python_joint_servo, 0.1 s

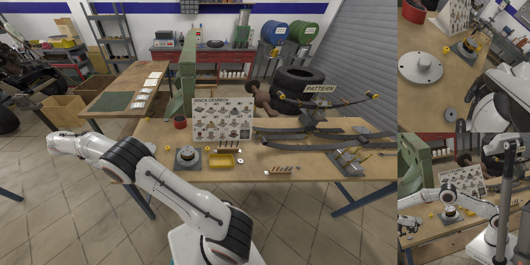R joints -41 52 58 -62 127 107, 563 332 52, 0 0 -100, -34 -94 0, 24, tips 24 35 155, 24 98 157, 9 62 105, -14 57 93, -30 56 85. Torso joints 508. Base. Camera 17 124 720, 66 -31 -69, -42 -91 0
arm.servo_j([-0.718, 0.913, 1.021, -1.087, 2.223, 1.873])
arm.gripper.move(0.024)
arm.move_thumb(0.024, 0.035, 0.155)
arm.move_index(0.024, 0.098, 0.157)
arm.move_middle(0.009, 0.062, 0.105)
arm.move_ring(-0.014, 0.057, 0.093)
arm.move_little(-0.030, 0.056, 0.085)
torso.move(0.508)
base.move(0.000, 0.000, 0.000)

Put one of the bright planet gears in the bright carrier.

arm.servo_j([-0.712, 0.938, 1.017, -1.066, 2.186, 1.898])
arm.move_thumb(0.023, 0.035, 0.155)
arm.move_index(0.023, 0.098, 0.157)
